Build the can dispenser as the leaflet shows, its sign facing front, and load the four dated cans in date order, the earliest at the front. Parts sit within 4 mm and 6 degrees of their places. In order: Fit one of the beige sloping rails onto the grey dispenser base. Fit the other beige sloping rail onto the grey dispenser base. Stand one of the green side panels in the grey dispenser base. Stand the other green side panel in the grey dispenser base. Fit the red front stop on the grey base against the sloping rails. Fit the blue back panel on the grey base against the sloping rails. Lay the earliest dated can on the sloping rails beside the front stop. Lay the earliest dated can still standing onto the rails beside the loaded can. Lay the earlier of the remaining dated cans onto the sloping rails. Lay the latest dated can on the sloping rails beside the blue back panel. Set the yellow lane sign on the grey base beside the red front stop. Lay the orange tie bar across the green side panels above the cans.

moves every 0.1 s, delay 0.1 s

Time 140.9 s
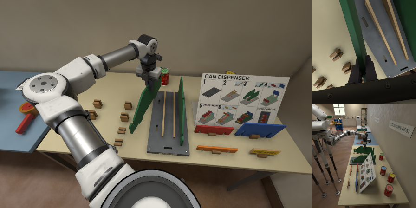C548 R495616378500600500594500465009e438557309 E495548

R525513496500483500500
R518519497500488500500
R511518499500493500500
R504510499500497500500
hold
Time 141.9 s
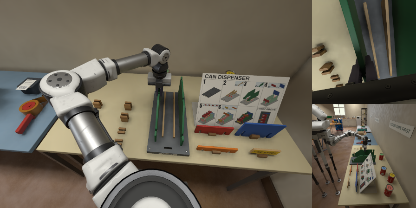C548 R506625377500600500600500491009e443559314 E495548

R499514500
R500514499
R500513499
R500508499
hold
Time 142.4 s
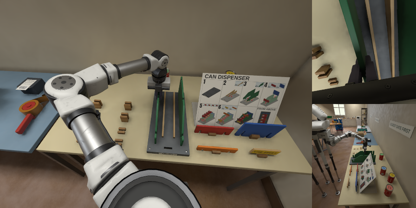C548 R506631377500600499600500492009e443562314 E495548

hold
R500501499499500500521
hold
hold
hold
hold
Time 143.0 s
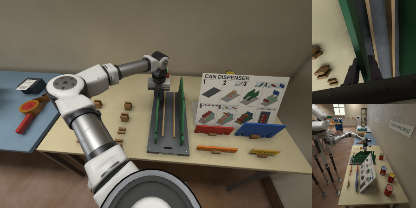C548 R506633377499600498600500492028e443562315 E495548

R500500500
R500493500
R500480500
R501466500501502499500
R503458498501505499500
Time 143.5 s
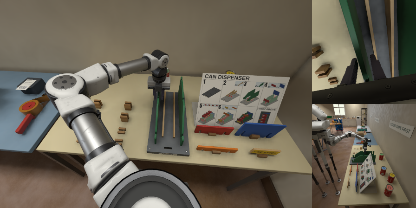C548 R506629377500600498600500492030e443561314 E495548

R512462494500509500500
R525472488500515500500
R538484482500519500500
R545492478500521500500
R549495477500521500500e521501516
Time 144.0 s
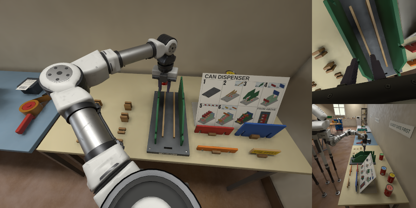C548 R515613373500600499596500473030e446553315 E495548

R551497476500520500500
R551497476500520500500
R551498476500520499500
R551497476500520499500
R551498476500520499500
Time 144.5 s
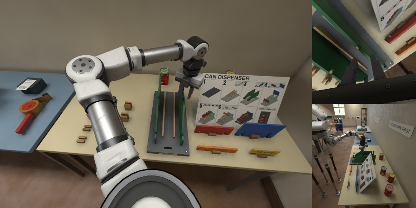C548 R540611361500600499580500441030e459553323 E495548

R550498476500521500500
R549500477500521500500
R546503478500520499500
R542508480500520499500
R537513483500520499500
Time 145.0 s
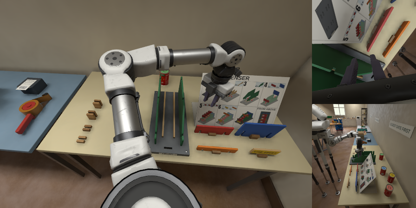C548 R565611349500600499554500416030e477553331 E495548

R533519485500520500500
R528525487500520499500
R523530489501520499500
R517535492501520499500
R514540494500520500500
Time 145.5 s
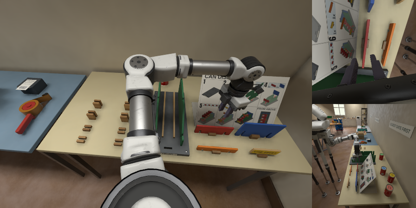C548 R580620342500600499525499403030e491560335 E495548

R509540496500518500500
R505535498500515499500
R502524499500510499500
hold
R500503500
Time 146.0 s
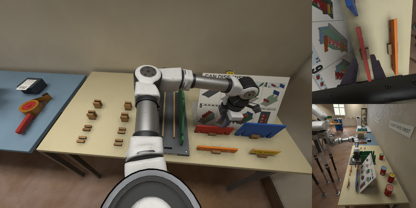C548 R585639339501600499493499400030e495569337 E495548

hold
hold
R499509501501500500500
R498518501502500501500
R498525501
R499525501
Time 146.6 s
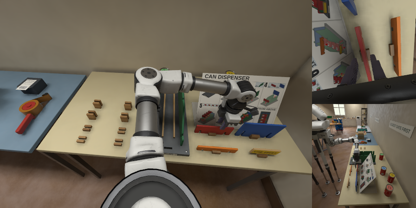C548 R585643340500600501492501400030e496571337 E495548

R499521501
R500516500
R500509500
hold
hold
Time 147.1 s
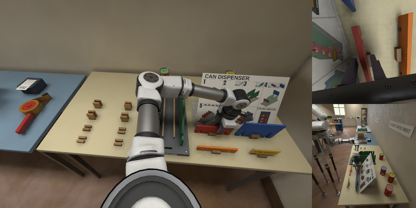C548 R585653340500600501492501400030e496575337 E495548

hold
R500500500500501500470
hold
R500500500500500500500
hold
hold
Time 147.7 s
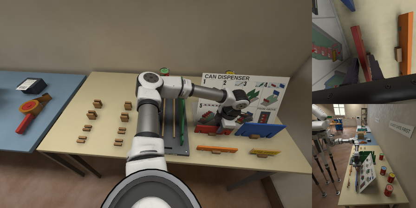C548 R585653340500600501491501400017e496575337 E495548

hold
R500493501
R500481501
R499466500
R498454499e493478498
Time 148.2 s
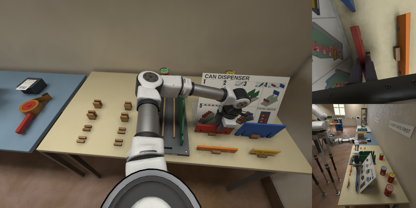C548 R584650340500600500492500400008e496574337 E495548

R492448497e489476497
R485448496
R474453495
R463463492
R454474491
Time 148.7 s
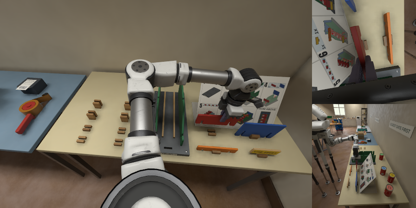C548 R579626339500600502492502400008e488562335 E495548

R449485490
R446494490
R445500489
R445503489499500501500
R445504489
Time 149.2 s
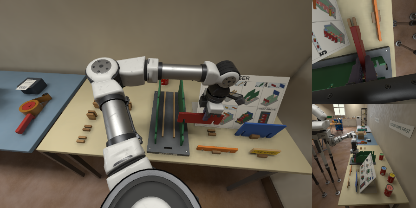C548 R553618334500600502492502400008e463558327 E495548

R445506490
R446510490
R455515491
R470521494e474516479
R485520497
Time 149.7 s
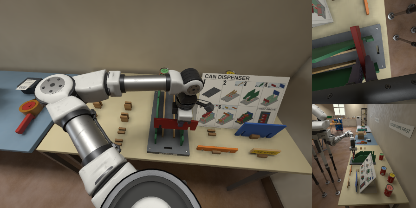C548 R527622328500600501492501400008e439561310 E495548

hold
hold
hold
R500500501
R500501501
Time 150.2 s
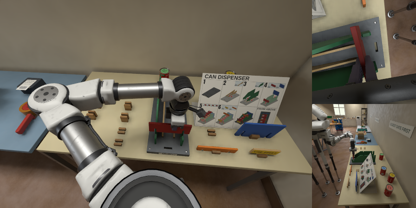C548 R523628327500600501492501400008e435565308 E495548

R501505500
R502510499
R501513499499500500500
R500515500
R500518501
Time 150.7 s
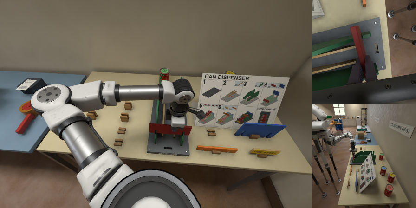C548 R524631327500600500492500400008e436566309 E495548

R500520500
R500519500
R500516500
R500516500
R500517501
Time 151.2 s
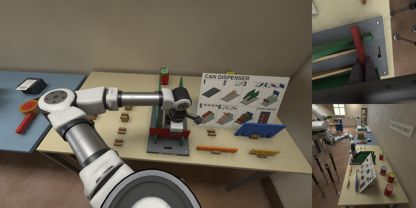C548 R524640327500600500492500400008e436571310 E495548

R499517500
R499514500
R500508500
hold
hold
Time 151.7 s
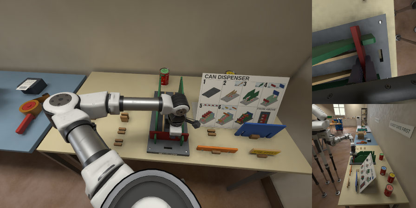C548 R524647327500600500492500400008e436574310 E495548

hold
R500502500500500500522
hold
hold
hold
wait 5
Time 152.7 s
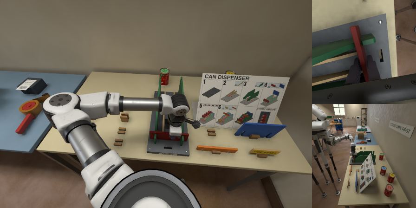C548 R524647327500600500492500400023e436574310 E495548

R500500500
R500493500
R500480500
R506468500
R517463501
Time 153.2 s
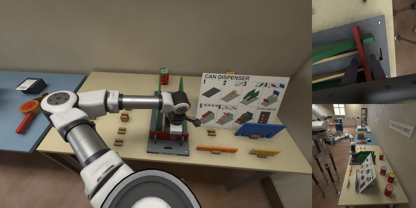C548 R524643327500600500492500400030e436573310 E495548

R532469502
R546481503
R555491503e552499538
R558496503
R558497503
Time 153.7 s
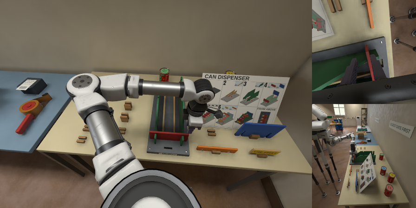C548 R544632329500600500492500400030e451566322 E495548

R558497504
R558497503
R558497503
R558498503
R558498503
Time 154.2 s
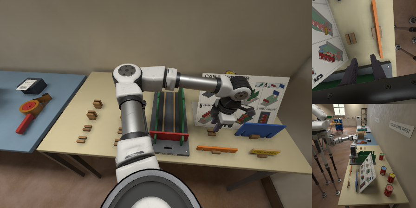C548 R570630330499600500492500400030e480566334 E495548

R557497503
R557497504
R558497504
R558498504
R558497503500500499500
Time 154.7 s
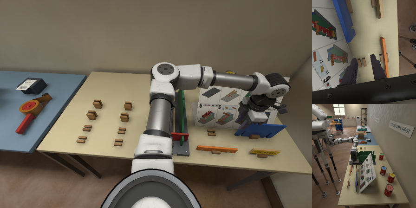C548 R599629332499600500492500400030e510566336 E495548

R557497504
R557497504
R557498504
R551498503
R541499503
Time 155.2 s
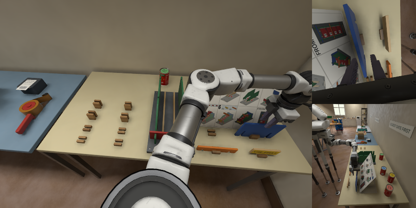C548 R628628334499600499492499400030e539567329 E495548

R526499503
R512500502
hold
hold
hold
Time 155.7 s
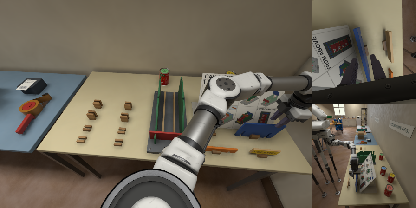C548 R640628334499600500492500400030e551568322 E495548

R499510503
R499520505
R498528505501500500500
R499529503
R500525501
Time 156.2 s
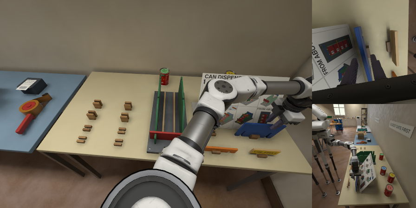C548 R640636336500600501492501400030e551572322 E495548

R501520500
R500511500
hold
hold
hold
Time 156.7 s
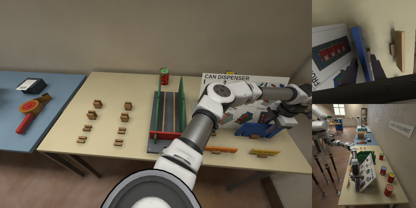C548 R640642336500600501492501400030e551576322 E495548

R500499500500500500470
hold
R500500500
hold
hold
hold
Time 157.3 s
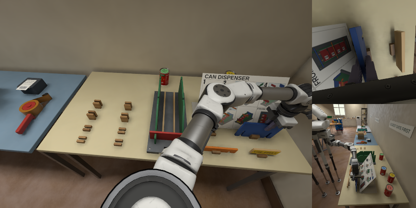C548 R640642336500600501492501400009e551576322 E495548

R500498501
R500487501
R499472501
R496459503
R490454507
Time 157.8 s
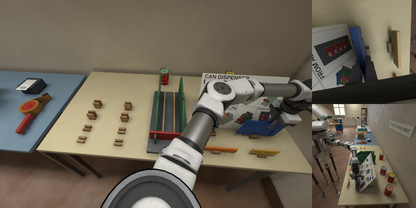C548 R639636336500600500492500400008e550573323 E495548

R479455515
R469460521500501500500
R461465526
R459469527
R459470528e463489512
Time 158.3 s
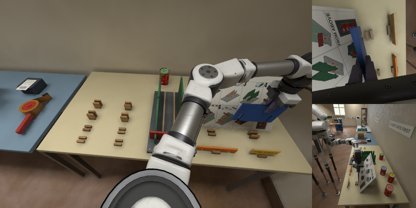C548 R626615345500600501491501400008e539562328 E495548

R459470528
R458470528
R458470529
R459470528
R459471528
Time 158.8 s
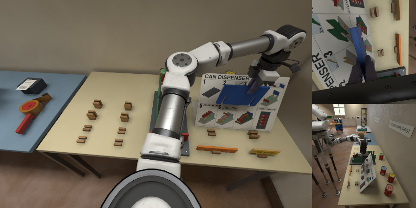C548 R605600360500600501491501400008e521556333 E495548

R459470528
R459470529500500500500
R459470529
R459471528
R459470528500500500500
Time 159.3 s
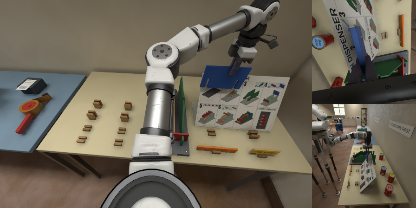C548 R584585374500600501491501400008e508549333 E495548

R459470528
R459471528500500500500
R459471528
R458473529
R457476530
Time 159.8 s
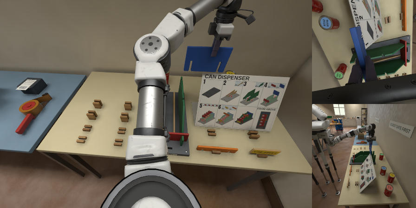C548 R563570388501600500491500400008e501543331 E495548

R455483531
R454490531
R455505531
R459519529500500500500
R467536524
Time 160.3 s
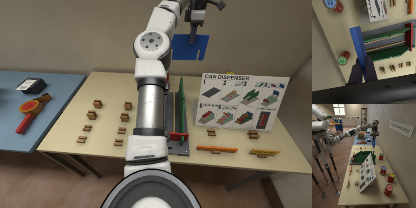C548 R541566404501600500491500400008e501540330 E495548

R476546518
R485554511
R491554507
R496547503
R499536501
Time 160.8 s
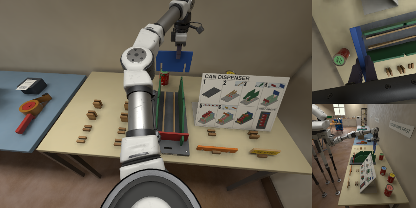C548 R531591411501600500491500400008e490552333 E495548

R500519500
R500506500
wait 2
R500500500
hold
R499504498500499501500
R498508496500499502500
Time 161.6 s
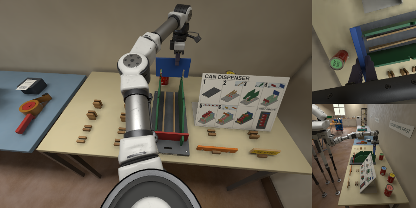C548 R531598411501600500491500400008e486557334 E495548

R498511497499499502500
R499512499
R500517500
R500523500
R500526500
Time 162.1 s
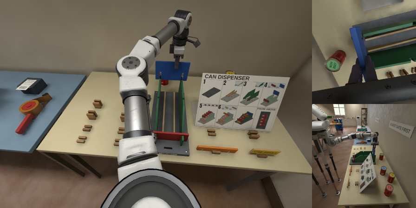C548 R530604410499600499492499400008e485559334 E495548

R500526500
R500520500
R500516500
R500513500
R500514500
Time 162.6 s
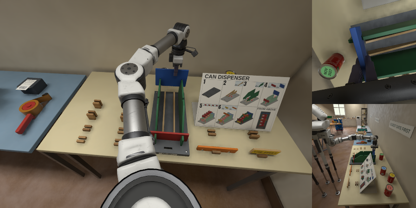C548 R530615410499600499492499400008e482565335 E495548

R500517500
R499520500
R499521500
R500521500
R500517500
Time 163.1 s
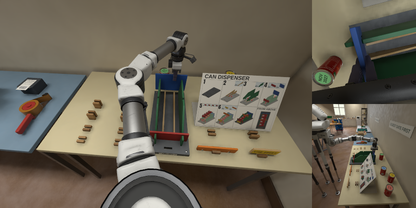C548 R530624410499600499492499400008e481569335 E495548

R500513501
hold
R500503501
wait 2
R500503501500499501540
R500503501500499501540
